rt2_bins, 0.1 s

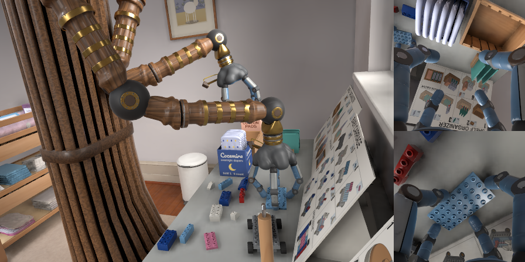R 610 30 21, 0 0 -100, 99 11 0, 60, tips 0 -39 179, 71 0 179, 0 40 179, -70 0 179. L 462 287 257, 30 4 -95, -87 42 -26, 100, tips 0 60 179, 60 0 179, 0 -60 179, -60 0 179. Camera 752 -835 526, -40 87 -29, 92 38 -13

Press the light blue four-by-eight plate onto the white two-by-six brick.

0 128 128 128 128 128 128 189 128 129 128 127 128 128 128 127 128 129 128 128 128 128 128 128 128 128 125 128 128 128 128 128 128 128 128 128 128 128 128
